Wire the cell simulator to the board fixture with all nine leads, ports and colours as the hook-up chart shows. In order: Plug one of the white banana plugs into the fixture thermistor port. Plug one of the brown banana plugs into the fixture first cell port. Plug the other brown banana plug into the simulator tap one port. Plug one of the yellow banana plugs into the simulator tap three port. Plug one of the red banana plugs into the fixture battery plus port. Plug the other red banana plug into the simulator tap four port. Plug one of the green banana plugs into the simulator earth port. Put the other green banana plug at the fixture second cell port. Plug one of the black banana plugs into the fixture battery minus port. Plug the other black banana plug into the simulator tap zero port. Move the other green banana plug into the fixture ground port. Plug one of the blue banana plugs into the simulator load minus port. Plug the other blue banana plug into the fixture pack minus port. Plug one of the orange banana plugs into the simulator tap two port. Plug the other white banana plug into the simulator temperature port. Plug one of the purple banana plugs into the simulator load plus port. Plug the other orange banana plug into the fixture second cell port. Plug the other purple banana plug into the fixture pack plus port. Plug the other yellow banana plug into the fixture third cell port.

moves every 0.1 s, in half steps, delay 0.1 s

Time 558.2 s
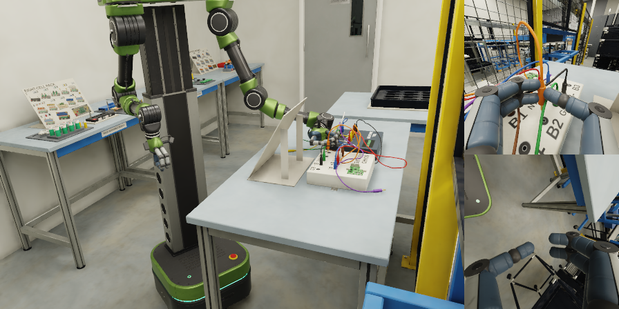C521 R420646594530584454546445430020t500481629i512518630m488518631e365584680 L590632603516505401402510485004t500511628i512490631m488490630e521597682

L495520503
L497516503
L497512501
L497510501
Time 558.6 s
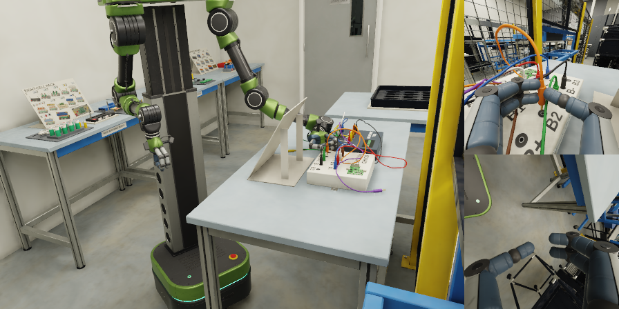C521 R420646594530584454546445430020t500481629i512518630m488518631e365584680 L590636604516505401402510485004t500511628i512490631m488490630e522596682

L497510501
L497512501
L497512501
hold
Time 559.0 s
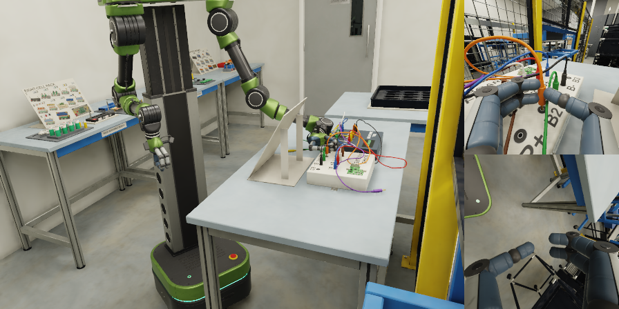C521 R420646594530584454546445430020t500481629i512518630m488518631e365584680 L589638604516505401402510485004t500511628i512490631m488490630e523596682

hold
hold
hold
L499506504503500499500t500491495i500508496m500508496
